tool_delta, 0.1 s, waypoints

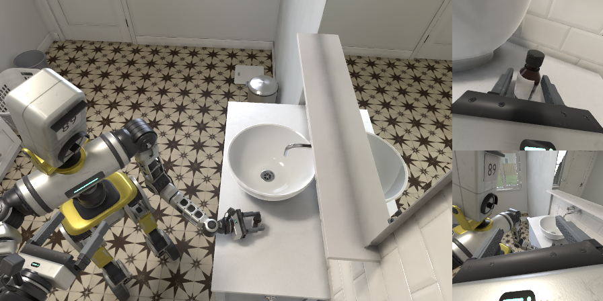R -304 590 259, 30 14 94, 94 -20 -27, 110. L 142 1173 526, 96 18 22, 22 0 -98, 58. Camera 1215, 0 79 61, 100 0 0

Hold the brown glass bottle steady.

R500500500 L500500500500500500460
